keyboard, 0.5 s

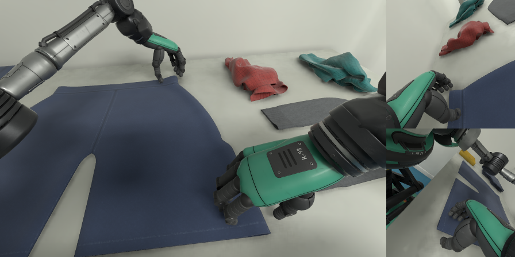R 82 275 94, 0 100 0, -100 0 -3, 55, tips 15 12 125, 21 81 125, 4 81 125, -12 83 122, -28 84 110. L -83 270 517, -1 100 0, -82 -1 -58, 55, tips 15 -12 124, 21 -82 125, 4 -82 125, -12 -82 122, -27 -85 110. Base. Head 6 22. Camera 1078, -3 70 71, 100 4 0

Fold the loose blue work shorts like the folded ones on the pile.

R> f5 s1 x1 L> f5
